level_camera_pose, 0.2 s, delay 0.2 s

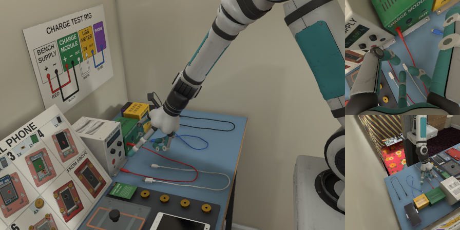R -95 563 808, -49 86 12, 83 51 -22, 27, tips 0 -21 132, 110 -36 131, 13 18 132, -12 17 133, -109 -35 133. Base. Camera 647, -2 50 87, 100 4 0
R476641452451586512583551478027t500500500i500500500m500500500r500500500l500500500 B500500500

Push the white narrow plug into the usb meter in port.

R478647445465593507592536483027t500499500i502500498l498499498
